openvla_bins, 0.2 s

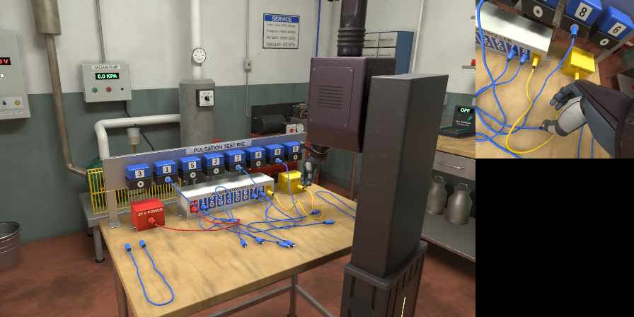R 267 95 1335, -13 99 -11, -15 9 98, 28, tips 13 19 104, 18 60 105, 3 60 105, -10 60 102, -23 61 91. Base. Camera 1414, 0 -96 -28

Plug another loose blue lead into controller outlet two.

114 139 107 128 74 112 90 128 128 128 128 128 128 128 128 128 128 128 128 128 128 128 128 128 128
